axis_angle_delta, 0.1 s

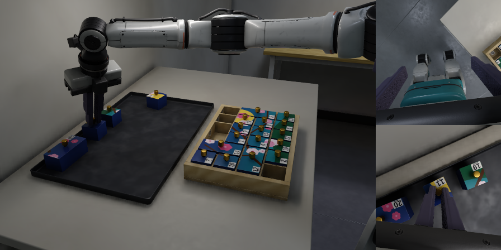R 446 -765 61, 2 -33 -94, -100 -5 0, 12. L 301 -53 362, 0 0 -100, 0 -100 0, 128. Base. Camera 698 57 484, -50 -72 -48, -82 57 -1

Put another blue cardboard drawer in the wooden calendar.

right position: 0.0 0.0 0.9; rotation: 0.89 0.46 0.00 0.5; gripper: 0.0
left position: 0.0 0.0 0.0
base: 0.0 0.0 0.0
